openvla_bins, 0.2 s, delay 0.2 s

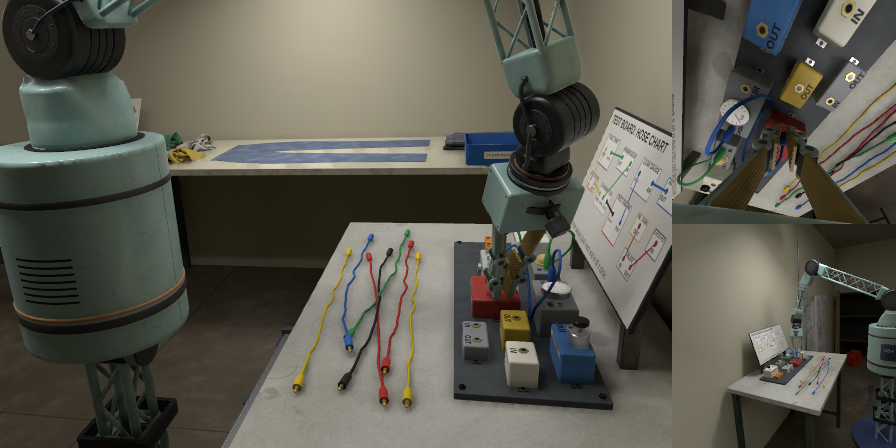R 293 105 1020, -2 74 68, -99 10 -13, 12. Base. Camera 501, -5 -95 -31

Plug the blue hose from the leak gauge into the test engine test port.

128 127 128 128 128 128 0 128 128 128
